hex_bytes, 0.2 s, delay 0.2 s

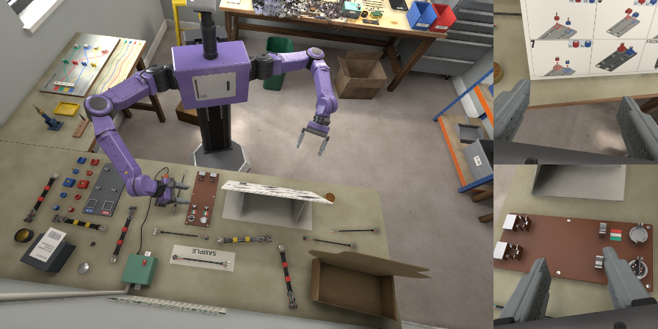R -211 953 357, 68 72 12, 18 -1 -98, 58. L 337 878 562, -30 60 -74, -93 0 38, 94. Base. Camera 1057, 5 88 47, 100 -6 0

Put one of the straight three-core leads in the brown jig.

8296F97A291576F6BD62F800800800800800800000800800800
